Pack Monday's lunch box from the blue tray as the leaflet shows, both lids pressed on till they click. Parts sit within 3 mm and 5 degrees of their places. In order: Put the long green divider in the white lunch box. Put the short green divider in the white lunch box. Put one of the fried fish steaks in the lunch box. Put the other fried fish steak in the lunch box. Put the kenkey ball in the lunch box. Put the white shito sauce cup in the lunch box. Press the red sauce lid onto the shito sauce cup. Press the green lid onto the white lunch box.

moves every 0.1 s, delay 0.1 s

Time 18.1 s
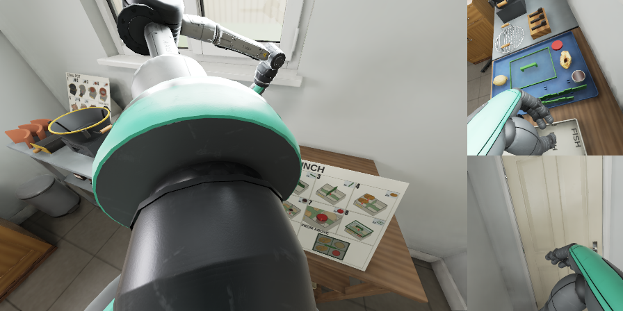C544 R624519214557559556581469450096t515488623i521606624m504606625r487607622l472604602e540492123 L521584400532594511595469490014t515468625i524439625m506439625r490460566l479461560e465503346 E579544

L461532510501509518500
L460532510501510517500
L461534511501509516500
L464537512501508515500
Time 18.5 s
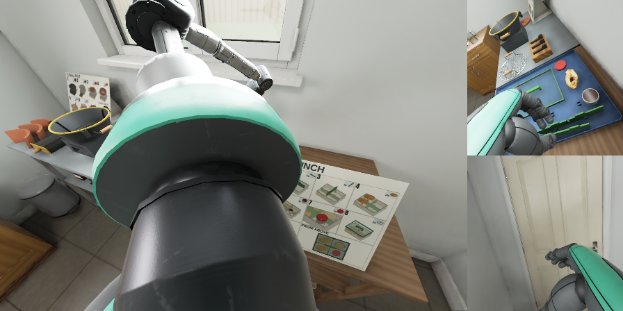C544 R624519214557559556581469450096t515488623i521606624m504606625r487607622l472604602e540492123 L504597404510599509597493477014t515468625i524439625m506439625r490460566l479461560e468504347 E579544

L473539513501506512500e511522513
L487537514501504507500
L497531512
L502523509
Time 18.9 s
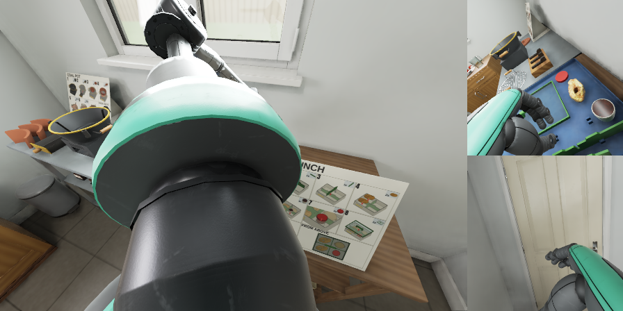C544 R624519214557559556581469450096t515488623i521606624m504606625r487607622l472604602e541492123 L492612409494599509594509468014t515468625i524439625m506439625r490460566l479461560e473511352 E579544

L502514505
L502506502
L501502501
hold
